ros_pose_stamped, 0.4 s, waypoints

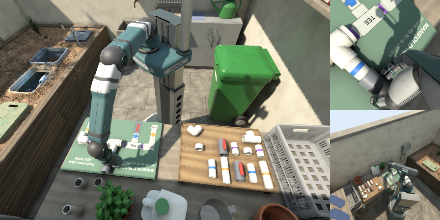R 594 288 934, 41 -44 -80, -55 58 -60, 48, tips 15 16 124, 23 78 126, 6 78 125. Base. Camera 537 697 1732, -39 -47 -79, -75 67 -2
pose: {position: {x: 0.5945, y: 0.2880, z: 0.9339}, orientation: {x: -0.348, y: 0.882, z: -0.295, w: 0.116}}
gripper: {position: 0.0477}
thumb: {thumb_x: 0.0147, thumb_y: 0.0156, thumb_z: 0.1242}
index: {index_x: 0.0232, index_y: 0.0783, index_z: 0.1255}
middle: {middle_x: 0.0058, middle_y: 0.0783, middle_z: 0.1252}
base: {forward: 0.0000, left: 0.0000, turn_left: 0.000}

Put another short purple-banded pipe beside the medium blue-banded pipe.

pose: {position: {x: 0.5972, y: 0.3058, z: 0.9695}, orientation: {x: -0.348, y: 0.882, z: -0.295, w: 0.116}}
gripper: {position: 0.0492}
thumb: {thumb_x: 0.0151, thumb_y: 0.0142, thumb_z: 0.1242}
index: {index_x: 0.0232, index_y: 0.0794, index_z: 0.1255}
middle: {middle_x: 0.0068, middle_y: 0.0786, middle_z: 0.1252}
